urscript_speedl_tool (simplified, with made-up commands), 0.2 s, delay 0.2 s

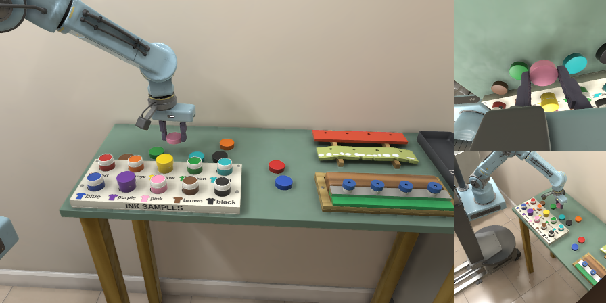R -158 481 784, 1 100 0, 99 -1 -15, 39. Base. Camera 535, 0 56 83, 100 0 0

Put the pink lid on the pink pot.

speedl(in_tool([-0.230, 0.016, -0.059, 0.00, 0.00, 0.00]), a=5)
rq_move(131)
set_base([0.000, 0.000, 0.00])
